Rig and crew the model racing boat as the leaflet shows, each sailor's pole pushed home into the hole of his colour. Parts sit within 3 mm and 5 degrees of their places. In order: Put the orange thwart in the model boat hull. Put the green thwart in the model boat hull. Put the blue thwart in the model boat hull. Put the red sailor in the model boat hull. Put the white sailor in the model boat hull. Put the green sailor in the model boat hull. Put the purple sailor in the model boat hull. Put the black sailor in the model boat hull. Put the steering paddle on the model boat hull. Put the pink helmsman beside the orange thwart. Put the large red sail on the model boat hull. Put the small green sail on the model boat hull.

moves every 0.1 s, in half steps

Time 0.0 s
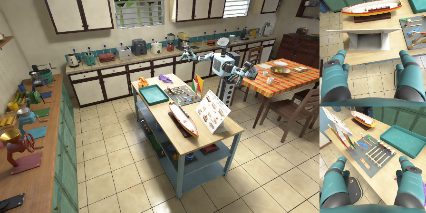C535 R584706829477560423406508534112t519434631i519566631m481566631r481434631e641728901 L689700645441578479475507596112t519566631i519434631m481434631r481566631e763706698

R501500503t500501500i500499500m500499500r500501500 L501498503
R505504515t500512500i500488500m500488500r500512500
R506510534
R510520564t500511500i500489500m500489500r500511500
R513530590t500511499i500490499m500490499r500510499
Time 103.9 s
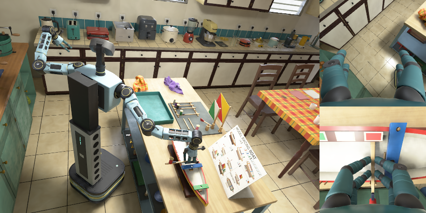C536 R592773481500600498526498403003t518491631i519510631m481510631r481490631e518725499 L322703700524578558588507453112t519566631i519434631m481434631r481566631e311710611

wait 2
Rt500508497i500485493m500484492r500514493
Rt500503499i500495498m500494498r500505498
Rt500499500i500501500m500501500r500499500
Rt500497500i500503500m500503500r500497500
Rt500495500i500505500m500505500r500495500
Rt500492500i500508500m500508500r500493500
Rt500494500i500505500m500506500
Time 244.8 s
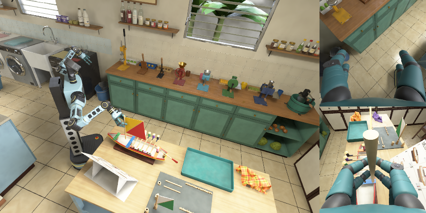C538 R454744494574557464457499410000t519493630i519505630m481510630r481488630e352751492 L289738769553578533545507411112t519566631i519434631m481434631r481566631e229745702

R548584556500486500500
R533566539
R517550521
R506530510
R501518504
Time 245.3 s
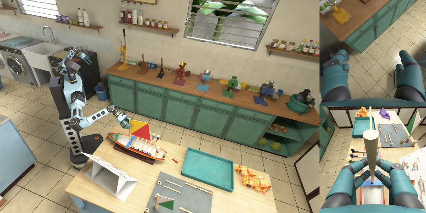C538 R461757502576557468462499408000t519493630i519505630m481510630r481488630e353752493 L289738769553578533545507411112t519566631i519434631m481434631r481566631e229745702

hold
R500504500500498500500
hold
hold
hold
hold
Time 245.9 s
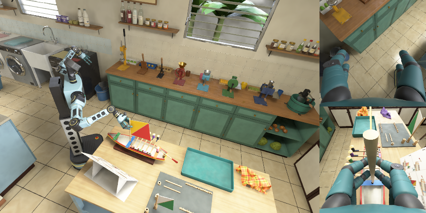C538 R461758502576557469463499407000t519493630i519505630m481510630r481488630e353752493 L289738769553578533545507411112t519566631i519434631m481434631r481566631e229745702

hold
R497498499
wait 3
R497502499
R497506499502502499500
R498508501502504499500
R498510501502504499500
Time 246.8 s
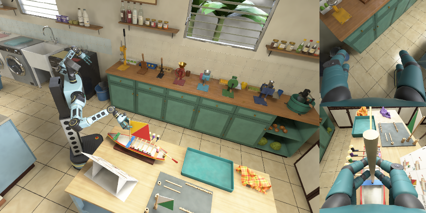C538 R461759502576557468462500408000t519493630i519505630m481510630r481488630e352753493 L289738769553578533545507411112t519566631i519434631m481434631r481566631e229745702

R498510501
R498512501
R498512501500502500500
R498512501
R500512500
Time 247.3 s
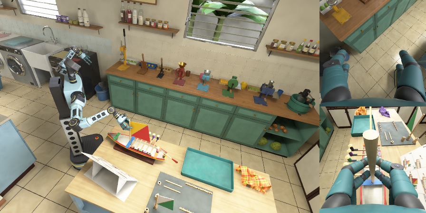C538 R461762502575557467460500408000t519493630i519505630m481510630r481488630e352753493 L289738769553578533545507411112t519566631i519434631m481434631r481566631e229745702

R500512500
R499512498t500512495
R497510499
hold
hold
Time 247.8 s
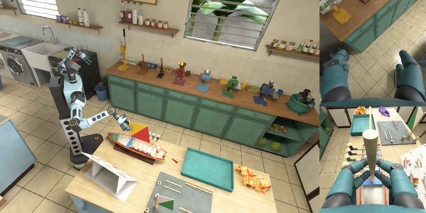C538 R461764502575557467460500408000t519492631i519505630m481510630r481488630e352754493 L289738769553578533545507411112t519566631i519434631m481434631r481566631e229745702

hold
R500500500
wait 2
R500502500
R501504502
R501508502
R501510502
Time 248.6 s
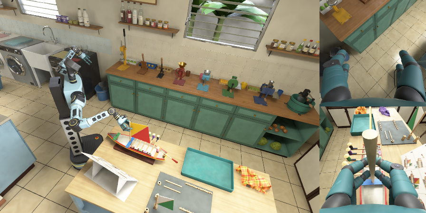C538 R461765502575557467460500408000t519492631i519505630m481510630r481488630e352754493 L289738769553578533545507411112t519566631i519434631m481434631r481566631e229745702

R500512500
R498512501
R497512499
R498512501e496514501
R500512500
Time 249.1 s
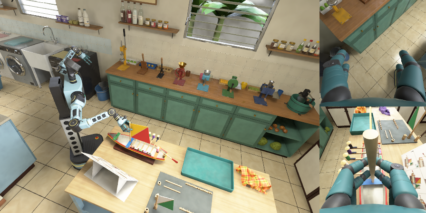C538 R461768502575557467460500408000t519492631i519505630m481510630r481488630e351754493 L289738769553578533545507411112t519566631i519434631m481434631r481566631e229745702

R500512500
R500512500
R497512499
R498512501
R498510501
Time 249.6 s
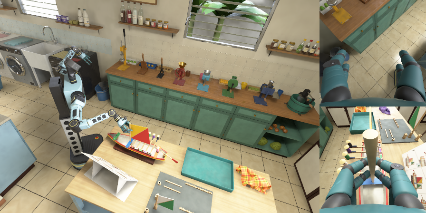C538 R461770502575557467460500408000t519492631i519505630m481510630r481488630e351756493 L289738769553578533545507411112t519566631i519434631m481434631r481566631e229745702

R500506500
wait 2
Rt500509496i500483491m500484493r500516493
Rt500503499i500494497m500495498r500506498
Rt500499500i500501500m500501500r500499500
Rt500497500i500503500m500503500r500497500
Rt500495500i500505500m500505500r500495500
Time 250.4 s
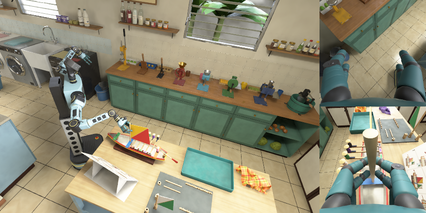C538 R461771502575557467460500408000t519491631i519507631m481513631r481486631e351756493 L289738769553578533545507411112t519566631i519434631m481434631r481566631e229745702

Rt500482500i500520500m500517500r500483500
Rt500484500m500514500r500486500
Rt500489500i500514500m500509500r500492500
Rr500499500
hold
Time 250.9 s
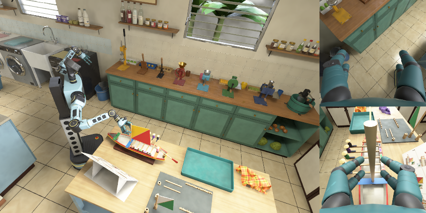C538 R461771502575557467460500408036t519474631i519526631m481526631r481474631e351756493 L289738769553578533545507411112t519566631i519434631m481434631r481566631e229745702

hold
hold
R481486507
R462472513
R441456515502502499500
R426446508502508499500
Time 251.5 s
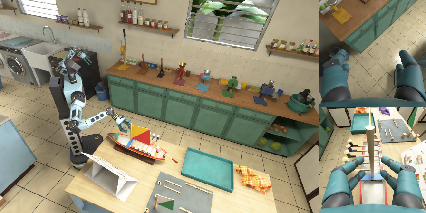C538 R455766504575557467460500408036t519474631i519526631m481526631r481474631e348758493 L289738769553578533545507411112t519566631i519434631m481434631r481566631e229745702

R412434490500516500500
R403426472501526502500
R398422461501530502500
R401424457501532502500
R414436463501528502500
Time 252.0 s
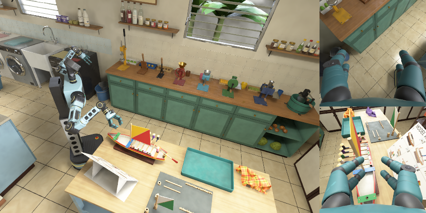C538 R435751498569557455445501417036t519474631i519526631m481526631r481474631e343763493 L289738769553578533545507411112t519566631i519434631m481434631r481566631e229745702

R435452472501522502500
R461470483501514502500
R481484490e499490496
hold
hold
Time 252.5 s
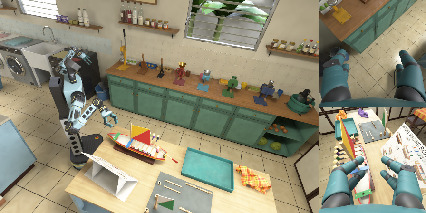C538 R428746495565558451439501421036t519474631i519526631m481526631r481474631e342763493 L289738769553578533545507411112t519566631i519434631m481434631r481566631e229745702

hold
hold
B499499501
B496495503
B492490506
R498502494 B488485510
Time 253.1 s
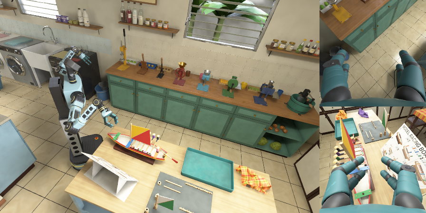C538 R429746495565558451439501421036t519474631i519526631m481526631r481474631e342763491 L287738768553578534546507411112t519566631i519434631m481434631r481566631e227745699

B483480514
B479475517
B476470520
B472466522
B469462525
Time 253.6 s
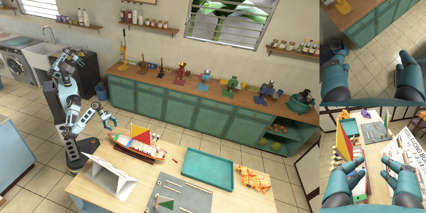C538 R430746486568558455445501417036t519474631i519526631m481526631r481474631e345763476 L271738748550578537552507415112t519566631i519434631m481434631r481566631e216745676

B466458528
B464454530
B462451532
B460449534
B458447535
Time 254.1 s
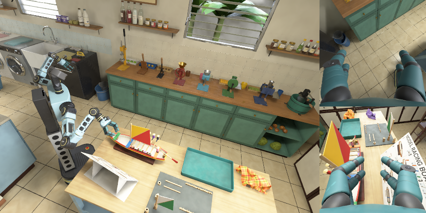C538 R436746471573558464455501411036t519474631i519526631m481526631r481474631e352763451 L246738712546578543561507421112t519566631i519434631m481434631r481566631e200745634

B456445536
B456444536
B456443537
B456443537
B456444537
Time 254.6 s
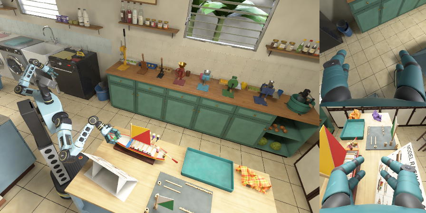C538 R444746453577558474468501405036t519474631i519526631m481526631r481474631e364763423 L222738666539578549572507431112t519566631i519434631m481434631r481566631e188745583

B456445536
B457447535
B459449534
B462451532
B464453530
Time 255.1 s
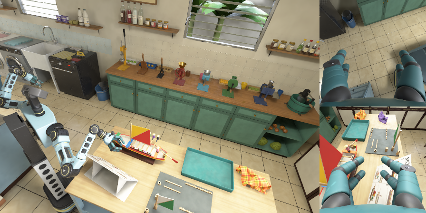C538 R454746438580558485481501402036t519474631i519526631m481526631r481474631e378763398 L206738620533578554580507441112t519566631i519434631m481434631r481566631e183745533

B466457528
B468461526
B471465523
B475469521
B479474518
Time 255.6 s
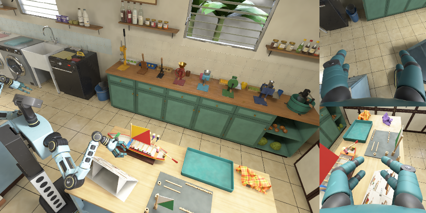C538 R462746428581558493490501400036t519474631i519526631m481526631r481474631e391763381 L198738585527578557586508449112t519566631i519434631m481434631r481566631e184745497

B483479514
B487484510
B491489507
B495494504
hold
